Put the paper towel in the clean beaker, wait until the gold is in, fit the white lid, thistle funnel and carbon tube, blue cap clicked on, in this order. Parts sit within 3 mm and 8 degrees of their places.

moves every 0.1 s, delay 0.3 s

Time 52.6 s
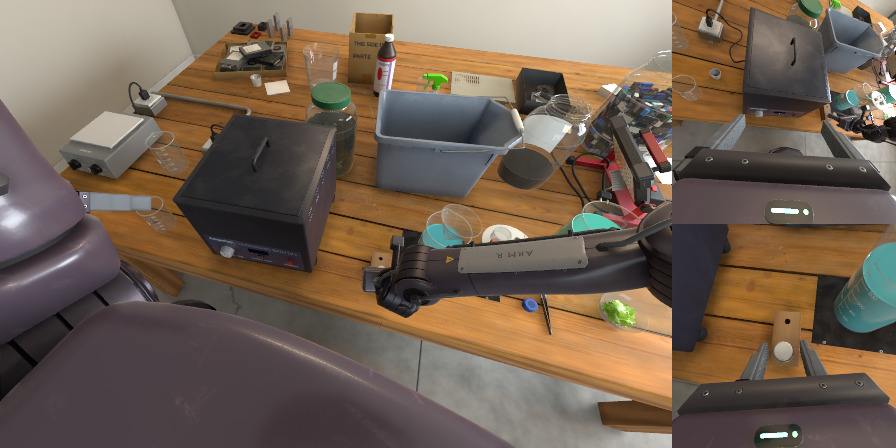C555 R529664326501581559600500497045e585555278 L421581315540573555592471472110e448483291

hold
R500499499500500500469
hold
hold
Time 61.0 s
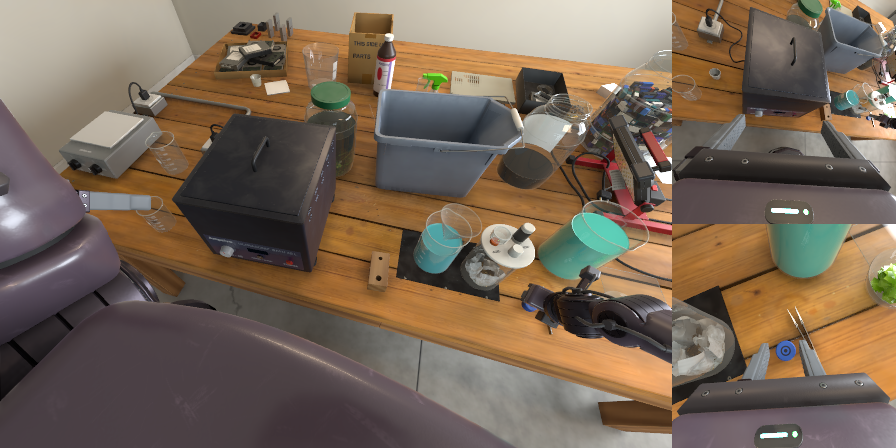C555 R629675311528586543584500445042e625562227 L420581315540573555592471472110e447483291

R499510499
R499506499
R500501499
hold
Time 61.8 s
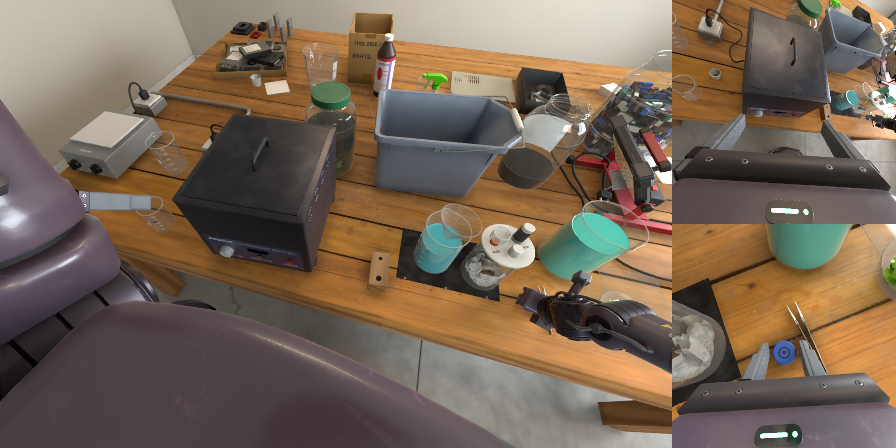C555 R629681311528586543584500445042e624566230 L420581315540573555592471472110e447483291

hold
hold
hold
hold
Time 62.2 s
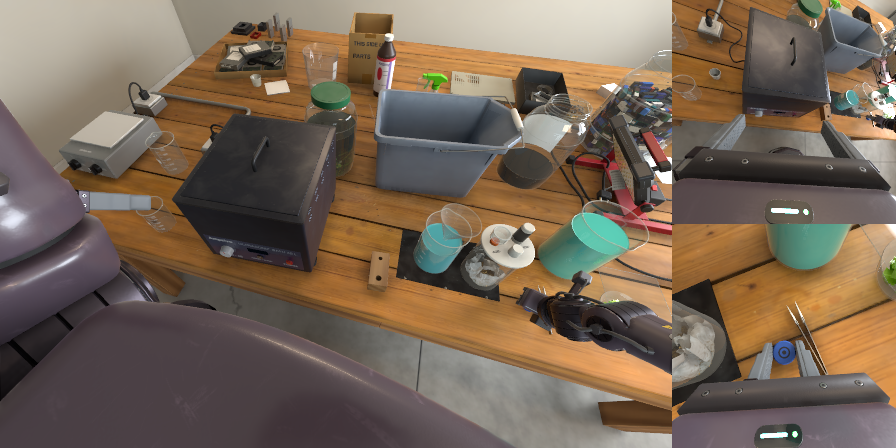C555 R629681312528586543584500445032e624566230 L420581315540573555592471472110e447483291

R499486499500499500500
R498472501
R497459504500498500500
R495452505500497500500
R495448504499497500500
R496447503499497500500
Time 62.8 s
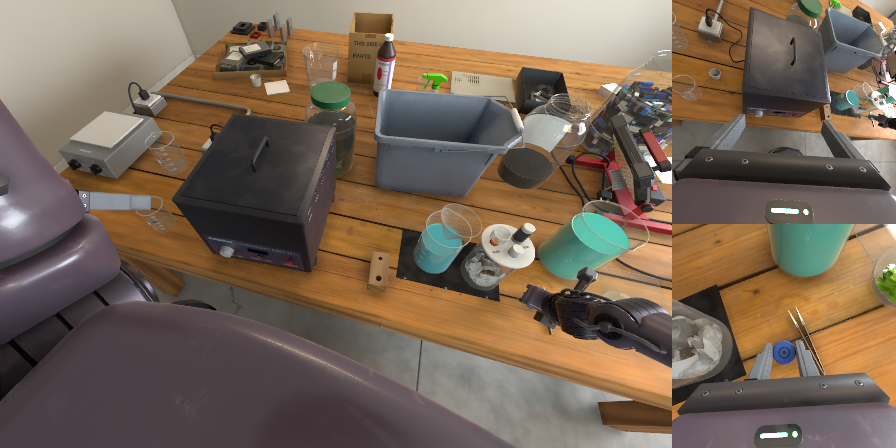C555 R629675312528585544584500446032e625563227 L420581315540573555592472472110e447483291

R494448505500497500500
R491450510500496500500
R487454518500496500500
R482459524500497500500e496482520
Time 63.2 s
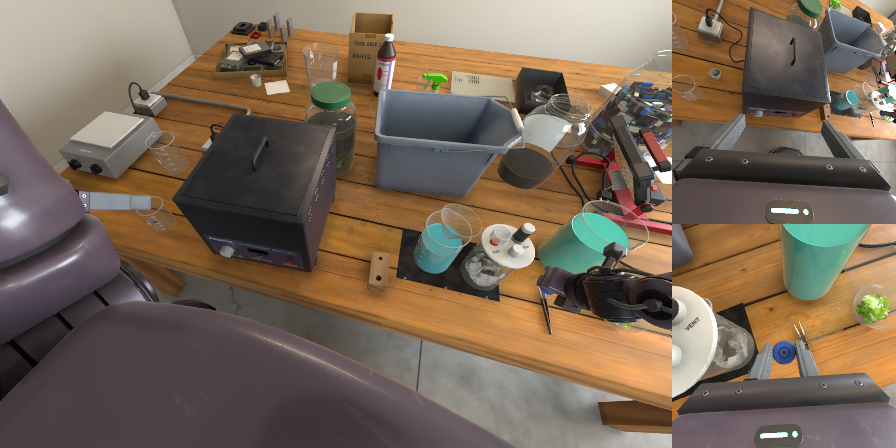C555 R627653314526586545587500450032e627554220 L420581315540573555592471472110e447483291

R477464530500497500500e494484529
R475469534499497500500e491487535
R475477533499497500500
R478485528500498500500
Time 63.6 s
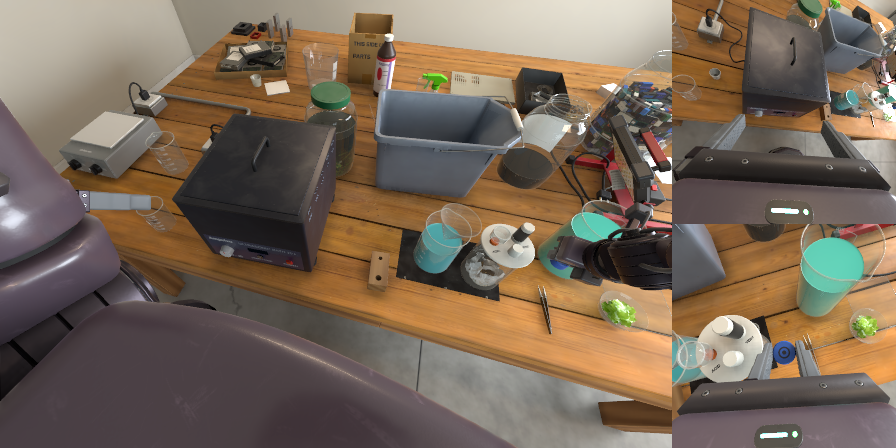C555 R621632322523585546589500455032e627546222 L421580315540573555592472472110e447483291

R486497518501498500500
R494507507
R499507501
hold
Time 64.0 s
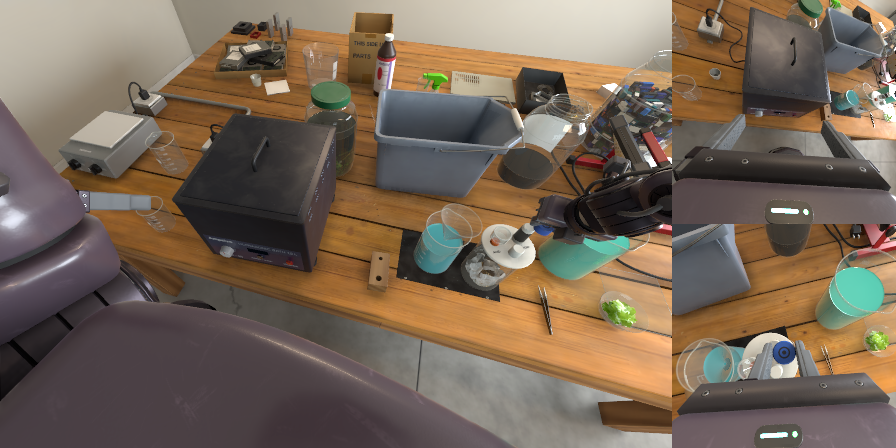C555 R611622335521586546591500459032e623542236 L421581315540573555592471472110e447483290

hold
hold
R499503499
R499507499
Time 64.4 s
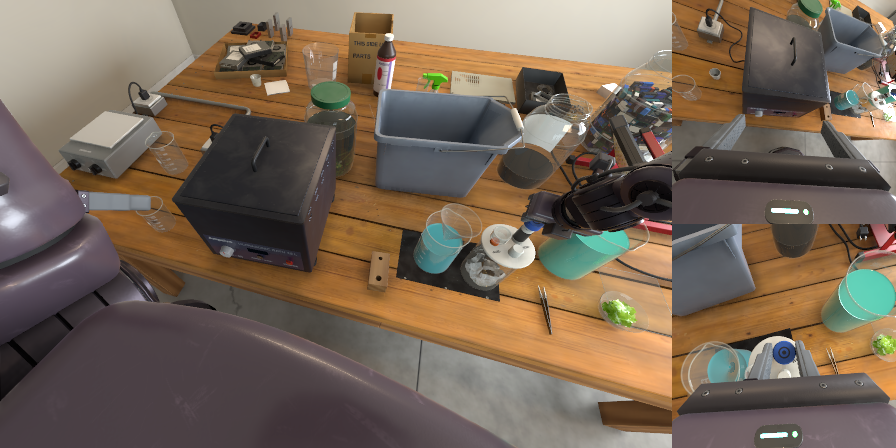C555 R610624338521586547592500460032e622543239 L420581315540573555592471472110e447483291

R499510499
R500510499
R500509498499500500500
R500509497498500501500
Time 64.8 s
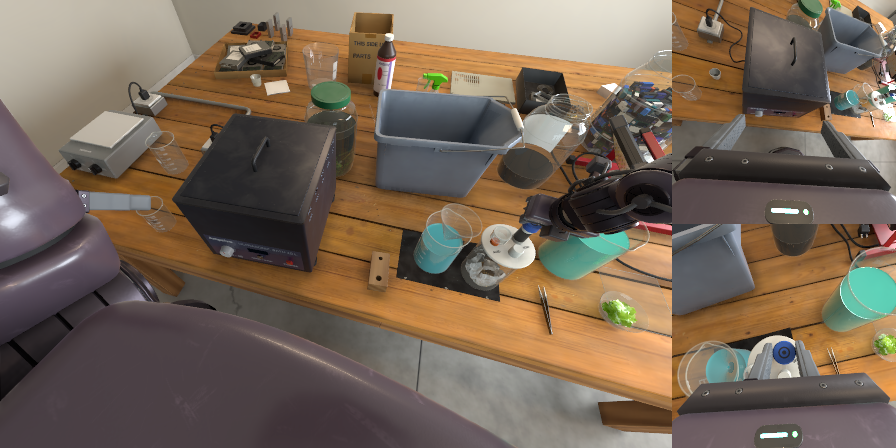C555 R609627338521586547592500460032e622544239 L420581315540573555592471472110e447483291

R500514498
R500517497497500501500
R499517497
R499515497
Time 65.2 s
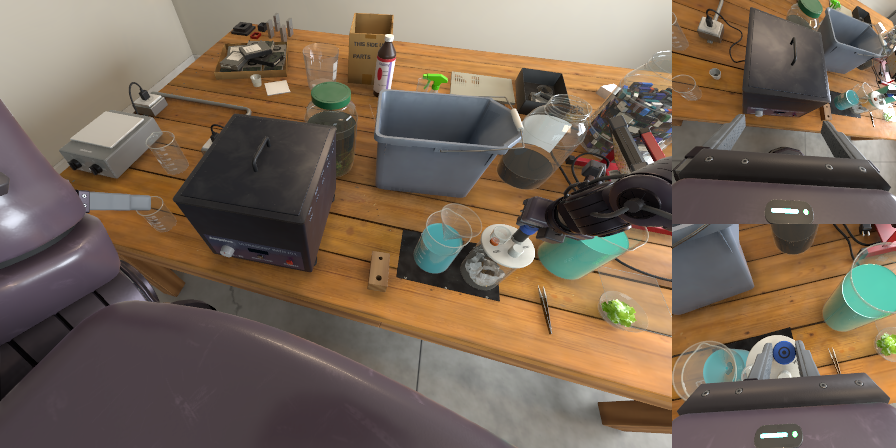C555 R610629339521586547591500459032e622545240 L421581315540573555592471472110e448483291

R499506497499499501500
R500500497500499500500
R500495498500500500500
R500491498
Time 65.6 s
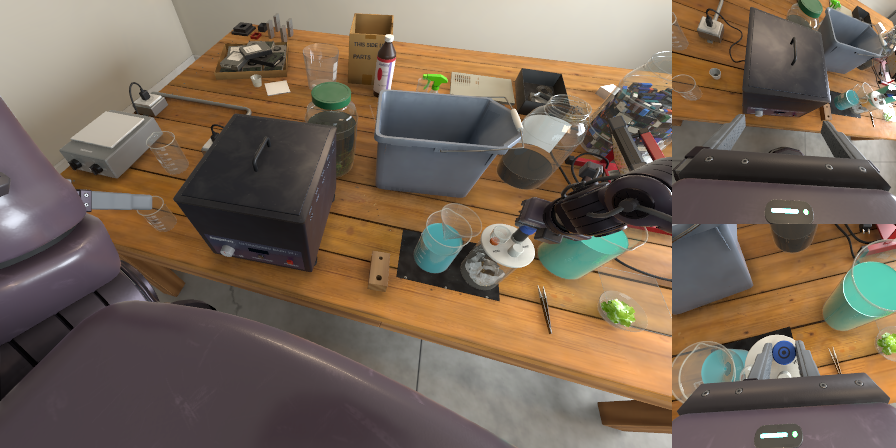C555 R610630339521586547591500459032e622546241 L421581316540573555592471472110e448483292

R499491498
hold
hold
hold
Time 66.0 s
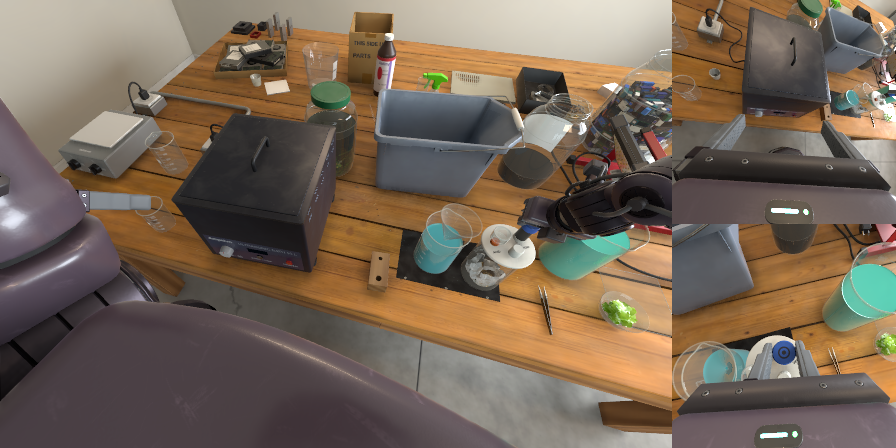C555 R609628338521586547591500459032e622545239 L420581315540573555592471472110e447483290

R500502499
R501504499
R501505499
R501505499500500500516
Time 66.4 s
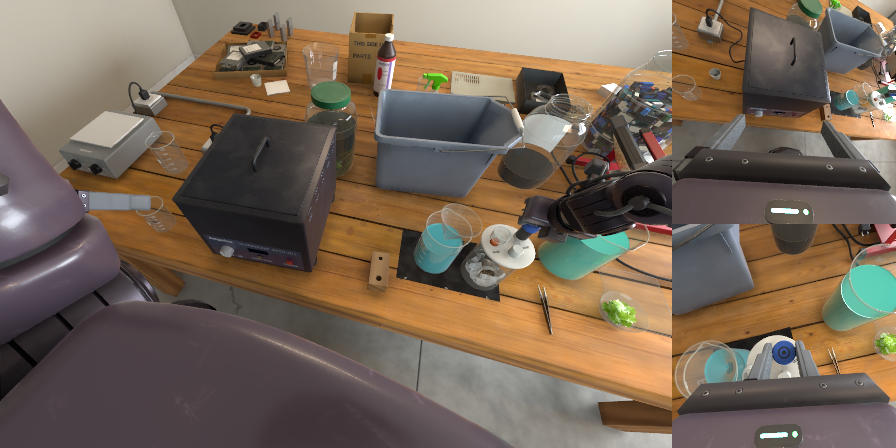C555 R609627338521586547591500459032e622545239 L420581315540573555592471472110e447483291

hold
R500500499
hold
hold
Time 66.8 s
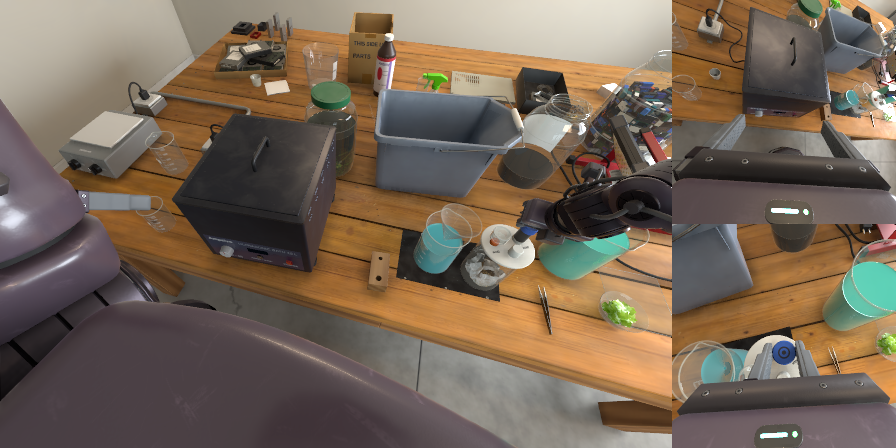C555 R610630338521586547591500459032e622546239 L420581315540573555592471472110e447483291

hold
R500498499
R500489499e499492500
R499480497501500500504
R495477489
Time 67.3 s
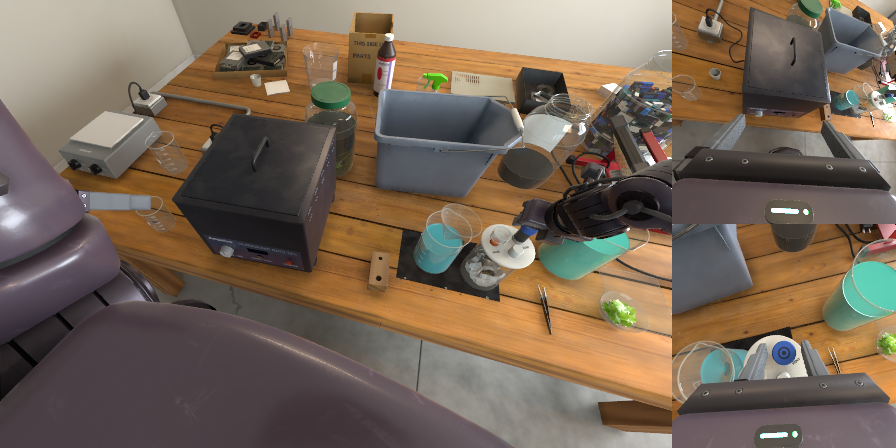C555 R610630338521586547591500459048e622546239 L420581315540573555592471472110e447483291

R491479480500500500509
R487481471
R485483466500500500512
R488487470
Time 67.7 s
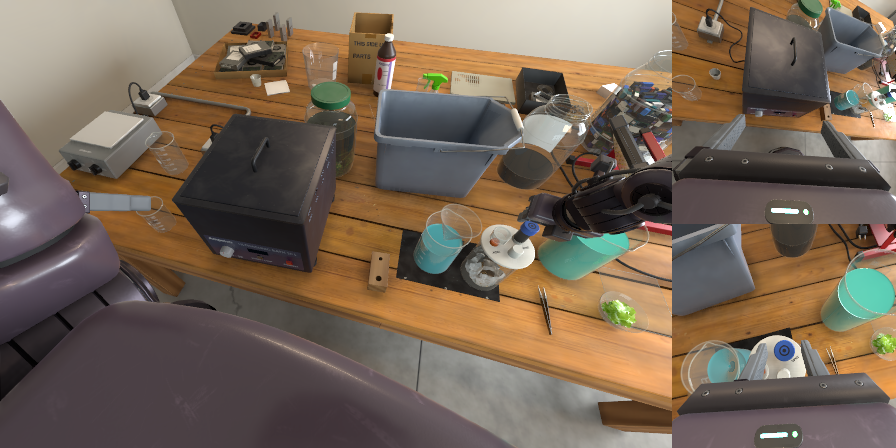C555 R609623336521586547591500459048e622543237 L420581315540573555592471472110e447483291

R491492479
R495496489
hold
hold
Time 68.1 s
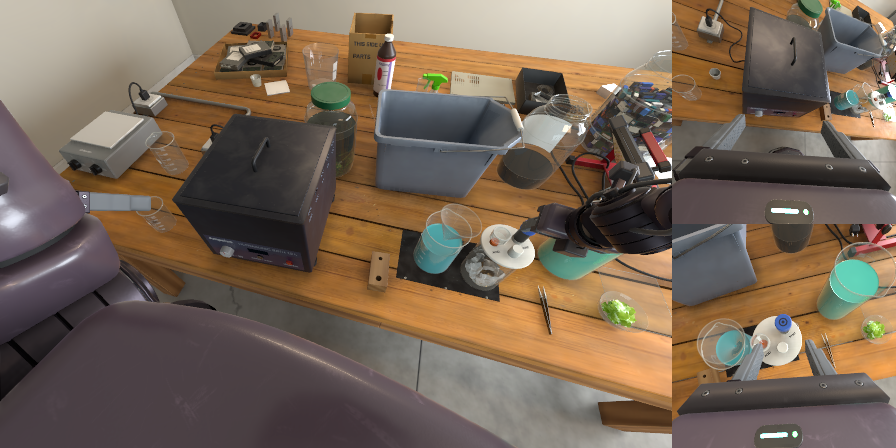C555 R604616324521585548591500459060e625540228 L420581315540573555592471472110e447483291

hold
hold
hold
hold
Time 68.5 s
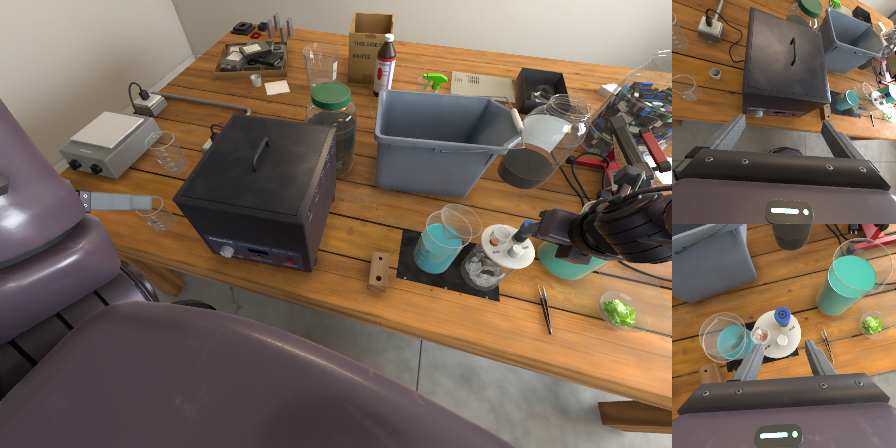C555 R602615321521586547591500459060e625540226 L421581315540573555592471472110e447483291

hold
hold
hold
hold
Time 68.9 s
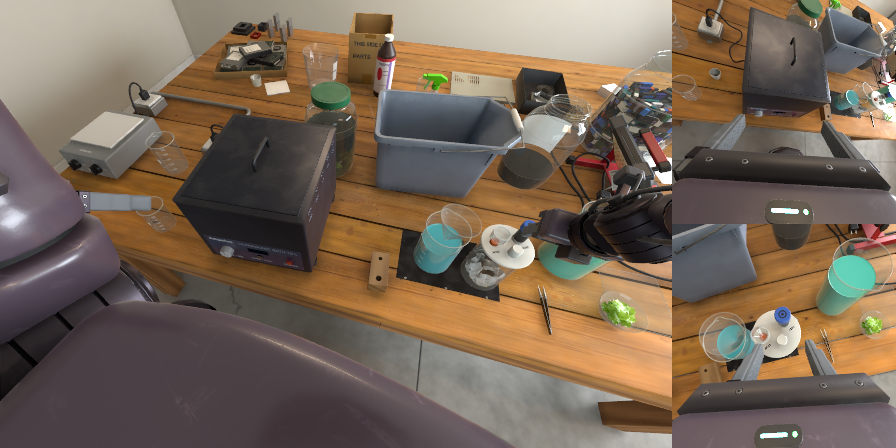C555 R602615321521586547591500459060e626540226 L420581315540573555592471472110e447483291

hold
hold
hold
hold
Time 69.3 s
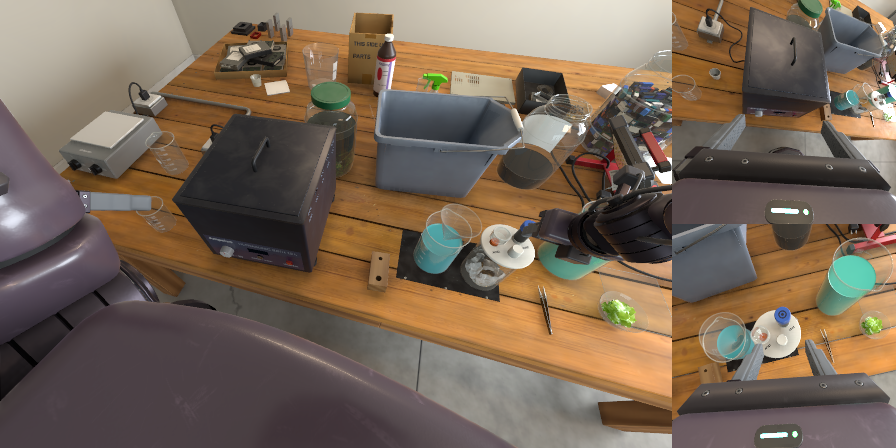C555 R602615321521586547591500459060e625540226 L420581315540573555592471472110e447483291

hold
hold
hold
hold
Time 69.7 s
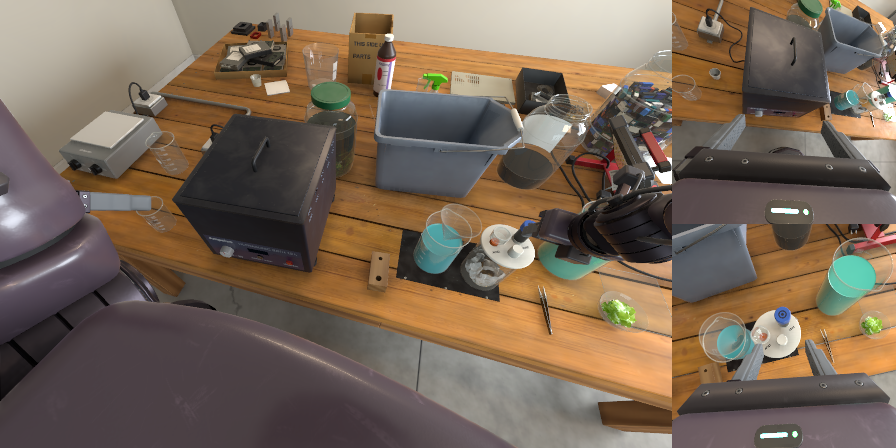C555 R602615321521586547591500459060e625540226 L420581315540573555592471472110e447483291

done
